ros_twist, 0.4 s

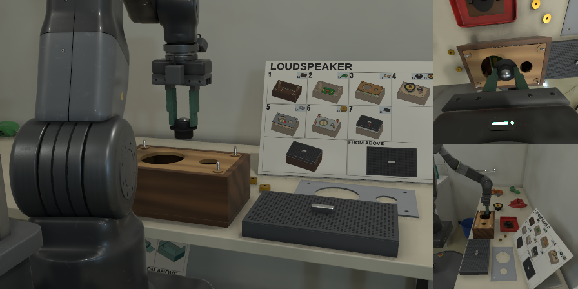R 491 51 177, 0 1 -100, 0 -100 -1, 34. Base. Camera -392 -328 381, 91 32 -26, 32 -95 -1

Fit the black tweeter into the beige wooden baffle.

twist: {linear: {x: -0.058, y: -0.138, z: -0.014}, angular: {x: 0.00, y: 0.00, z: 0.00}}
gripper: {position: 0.000}
cmd_vel: {linear: {x: 0.000, y: 0.000}, angular: {z: 0.000}}
